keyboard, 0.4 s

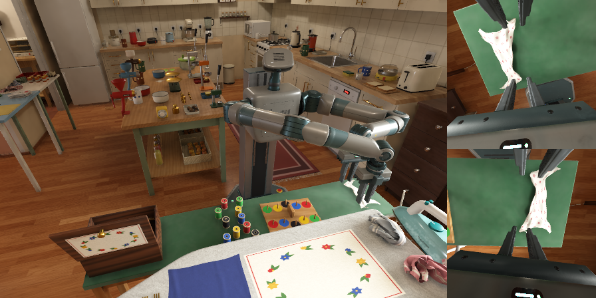R 601 792 794, 0 100 0, 99 0 12, 28. L 586 793 939, 0 100 0, -99 0 -13, 30. Base. Camera 1633, -2 54 84, 100 3 0

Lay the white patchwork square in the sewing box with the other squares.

R> f19 L> d1 f19
